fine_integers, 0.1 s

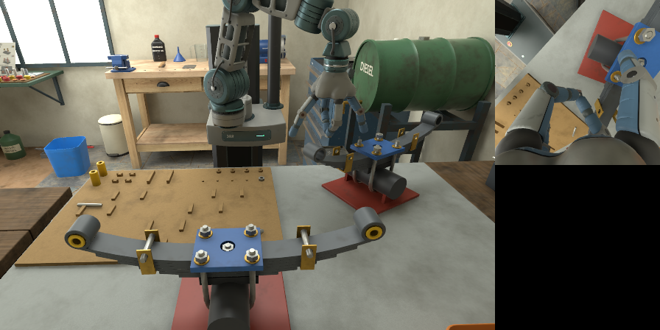R 443 265 181, -1 0 -100, 100 7 -1, 0, tips 0 -9 153, 99 0 155, 0 9 154, -98 0 155. Base. Camera 1216 36 487, -89 1 -46, 2 100 -2
44251,26523,18090,-21355,-22965,25,0,0,-947,15330,9868,0,15501,0,899,15363,-9840,0,15545,0,0,0

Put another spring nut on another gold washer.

45894,31187,20375,-24135,-20031,5,0,0,1398,13583,9892,0,15485,0,-2704,12111,-9881,0,15502,0,1,3
